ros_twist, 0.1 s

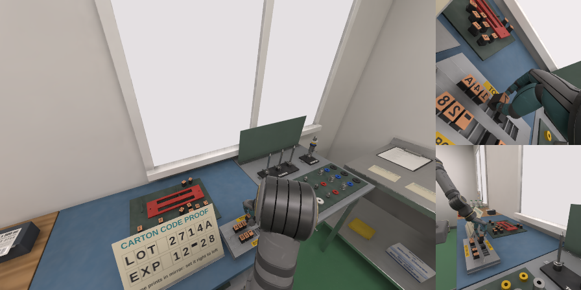R 368 -213 87, -3 -7 -100, 100 2 -3, 8, tips 13 24 104, 13 53 105, 6 37 53. Base. Head -26 31. Camera 20 118 742, 77 -38 -52, -45 -90 0

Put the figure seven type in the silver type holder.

twist: {linear: {x: 0.000, y: 0.000, z: 0.000}, angular: {x: 0.00, y: 0.00, z: 0.00}}
gripper: {position: 0.000}
thumb: {thumb_x: 0.000, thumb_y: 0.000, thumb_z: 0.000}
index: {index_x: 0.000, index_y: 0.000, index_z: 0.000}
middle: {middle_x: 0.000, middle_y: 0.000, middle_z: 0.000}
cmd_vel: {linear: {x: 0.000, y: 0.000}, angular: {z: 0.00}}
head: {pan: 0.00, tilt: 0.00}
